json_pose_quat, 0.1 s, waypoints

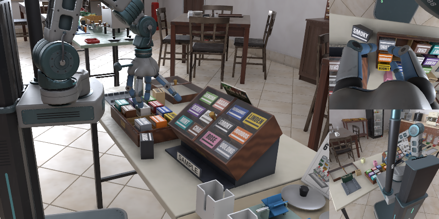R 315 -52 169, 0 1 -100, 40 92 0, 58, tips 0 -39 157, 26 0 162, 0 39 158, -126 0 136. Base. Camera 173 -1215 594, 17 91 -37, 98 -18 1
{"arm": {"position": [0.315, -0.052, 0.169], "rotation": [0.003, -0.206, -0.979, -0.002], "gripper": 0.058, "thumb": [0.000, -0.039, 0.157], "index": [0.026, 0.000, 0.162], "middle": [0.000, 0.039, 0.158], "ring": [-0.126, 0.000, 0.136]}, "base": [0.000, 0.000, 0.000]}

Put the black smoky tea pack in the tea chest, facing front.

{"arm": {"position": [0.311, -0.082, 0.156], "rotation": [0.002, -0.384, -0.923, 0.000], "index": [0.014, 0.000, 0.158]}}
